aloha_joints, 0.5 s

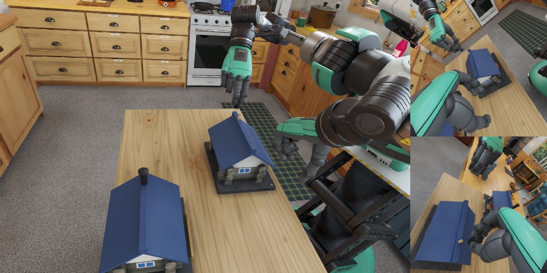R joints 133 87 -99 126 114 -68 -19, 429 -230 953, 1 0 -100, 52 85 0, 5, tips 16 34 124, 24 55 126, 6 53 125, -10 42 56, -22 42 51. L joints 94 40 -59 105 108 -85 -33, 456 38 956, 0 0 -100, 17 99 0, 46, tips 15 -16 125, 24 -77 126, 7 -78 126, -10 -41 66, -21 -39 60. Torso joints 142. Base. Camera 798 275 1280, -39 -70 -60, -90 42 10
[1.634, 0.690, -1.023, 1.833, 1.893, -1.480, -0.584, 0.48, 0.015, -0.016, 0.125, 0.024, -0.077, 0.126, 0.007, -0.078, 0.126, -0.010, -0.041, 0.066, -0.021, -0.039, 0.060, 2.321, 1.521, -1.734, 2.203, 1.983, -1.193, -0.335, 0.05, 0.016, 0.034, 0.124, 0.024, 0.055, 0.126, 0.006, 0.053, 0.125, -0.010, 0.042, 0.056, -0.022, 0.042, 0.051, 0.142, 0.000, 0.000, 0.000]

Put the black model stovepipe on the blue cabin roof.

[1.634, 0.690, -1.023, 1.833, 1.892, -1.480, -0.584, 0.48, 0.015, -0.016, 0.125, 0.024, -0.077, 0.126, 0.007, -0.078, 0.126, -0.010, -0.041, 0.066, -0.021, -0.039, 0.060, 2.298, 1.555, -1.738, 2.258, 1.973, -1.176, -0.337, 0.00, 0.016, 0.047, 0.120, 0.022, 0.049, 0.123, 0.006, 0.047, 0.122, -0.010, 0.042, 0.057, -0.021, 0.042, 0.051, 0.142, 0.000, 0.000, 0.000]
